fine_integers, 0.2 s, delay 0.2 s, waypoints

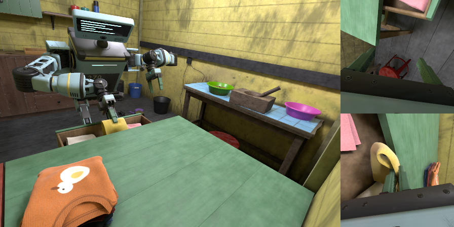R 666 -150 811, 81 -1 -58, 58 -1 81, 8. L 544 182 901, 47 -1 -88, -88 1 -47, 97. Base. Camera 1351 -446 1203, -66 63 -41, 65 75 12
66569,-14956,81094,16614,16346,8485,835,54424,18185,90077,-19418,19568,-4916,9663,0,0,0

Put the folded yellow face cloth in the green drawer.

67666,-14961,79503,16027,15759,9077,414,54439,18135,90068,-19460,19612,-4808,9664,55,0,1
